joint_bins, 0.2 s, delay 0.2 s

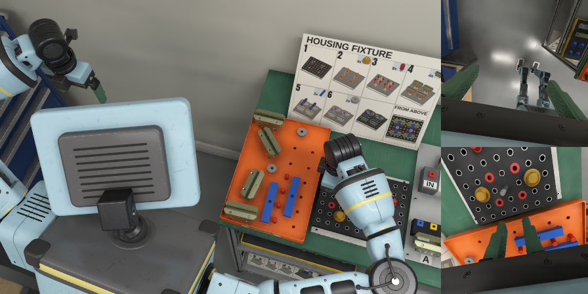R joints 129 68 -92 107 96 -97 -48, 474 -382 123, 0 -1 -100, -100 5 -1, 26. L joints 8 135 51 99 135 -101 41, 414 293 361, 0 0 -100, 0 -100 0, 110. Torso joints 385. Base. Camera -37 -343 1294, 40 22 -89, 35 -93 -8

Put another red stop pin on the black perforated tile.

124 107 127 127 128 134 146 59 128 128 128 128 128 128 128 255 127 128 128 128
